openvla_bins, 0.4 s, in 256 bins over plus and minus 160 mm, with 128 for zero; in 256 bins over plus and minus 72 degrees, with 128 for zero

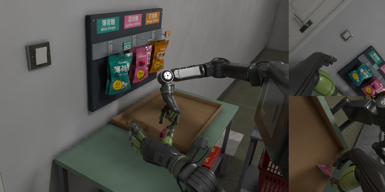R 99 132 1202, -47 88 9, 80 46 -38, 28, tips 15 25 124, 24 68 126, 6 69 125, -10 40 66, -21 39 59. L 26 101 770, -6 -44 90, 98 12 12, 96, tips 15 12 123, 21 -106 124, 4 -106 125, -13 -107 122, -28 -104 102. Base. Camera 699, 6 -91 -41

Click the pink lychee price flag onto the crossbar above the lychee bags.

128 136 131 128 126 127 75 128 128 128 128 128 128 128 128 128 128 128 128 128 128 128 128 128 128 128 128 128 255 128 128 128 128 128 128 128 128 128 128 128 128 128 128 128 128 128 128
